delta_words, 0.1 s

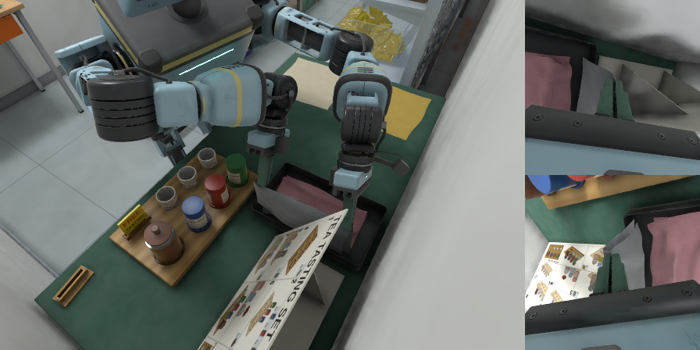R -22 584 447, -16 84 -51, 50 52 69, 1. L 156 583 327, -8 82 -56, -50 -52 -69, 2. Base. Camera 729, -3 78 62, 100 4 0

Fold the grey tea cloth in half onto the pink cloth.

R right 1 down 10 close 1 L right 1 down 9 near 1 tipaway 0 close 2 B500500500
